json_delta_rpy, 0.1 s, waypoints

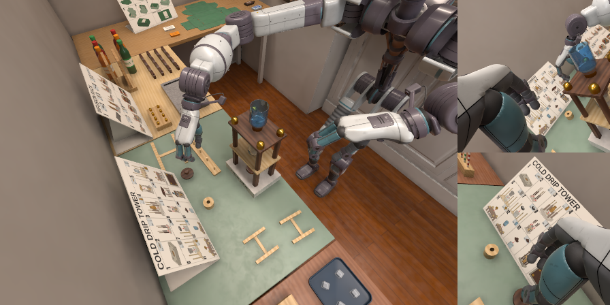R 914 -163 201, -1 0 -100, 89 46 -1, 40, tips 21 27 153, 34 88 155, 9 88 155. L 684 195 393, 29 -19 -94, -77 54 -34, 47, tips 21 -25 153, 33 -92 155, 9 -92 154. Base. Camera 1063 317 861, -31 -49 -82, -81 58 -4

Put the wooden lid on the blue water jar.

{"right": {"position": {"x": 30.5, "y": -32.2, "z": -69.5}, "rotation": {"roll": 0.1, "pitch": -0.3, "yaw": -0.4}, "thumb": {"thumb_x": 0.2, "thumb_y": -0.2, "thumb_z": 0.0}, "index": {"index_x": -0.2, "index_y": -0.1, "index_z": -0.3}, "middle": {"middle_x": 0.0, "middle_y": -0.1, "middle_z": 0.2}}, "left": {"position": {"x": -0.5, "y": 0.8, "z": 1.0}, "rotation": {"roll": -0.1, "pitch": 0.6, "yaw": 0.6}, "thumb": {"thumb_x": -0.3, "thumb_y": 0.3, "thumb_z": 0.0}, "index": {"index_x": -0.2, "index_y": -0.3, "index_z": 0.0}}, "base": {"forward": 0.0, "left": 0.3, "turn_left": 0.1}}
